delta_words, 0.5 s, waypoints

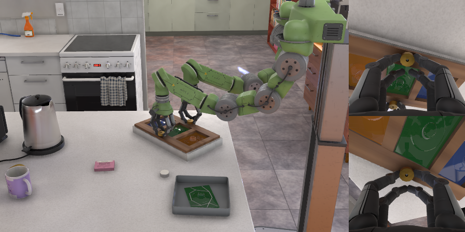R 69 857 1826, 0 100 0, -94 0 34, 23, tips 17 -20 146, 18 20 146, -18 6 141, -18 -5 141. L -62 856 1701, 0 100 0, -83 0 56, 24, tips 19 20 147, 18 -19 146, -18 -11 144, -18 12 144. Base. Camera 918, -1 42 91, 100 1 0

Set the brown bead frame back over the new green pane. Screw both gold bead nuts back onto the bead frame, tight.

R right 2 near 2 cw 12 close 18t501517493i499478490m500492496r500508496 L right 4 near 2 cw 12 close 18t499484494i501518493m500511496r500489496 B500500500
